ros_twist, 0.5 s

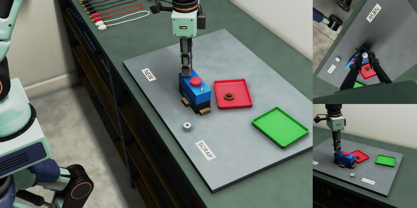R 521 -57 110, 0 0 -100, 62 78 0, 20. Base. Camera 78 -808 761, 31 68 -67, 88 -47 -7

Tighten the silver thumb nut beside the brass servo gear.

twist: {linear: {x: 0.001, y: -0.001, z: 0.000}, angular: {x: -0.01, y: 0.00, z: -0.51}}
gripper: {position: 0.010}
cmd_vel: {linear: {x: 0.000, y: 0.000}, angular: {z: 0.000}}
